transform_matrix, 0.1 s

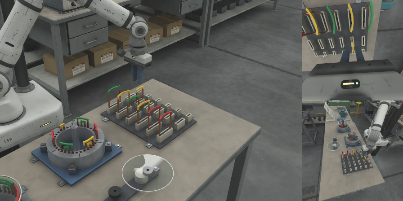R 326 468 998, 0 -1 -100, -99 -10 0, 19. Camera 1246 -345 1675, -60 59 -54, 68 73 3
matrix: 0.102 -0.995 0.000 0.326 -0.995 -0.102 -0.010 0.468 0.010 0.001 -1.000 0.998; gripper: 0.019

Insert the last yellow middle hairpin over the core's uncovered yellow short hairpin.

matrix: 0.089 -0.996 -0.001 0.324 -0.996 -0.089 -0.002 0.481 0.002 0.001 -1.000 0.990
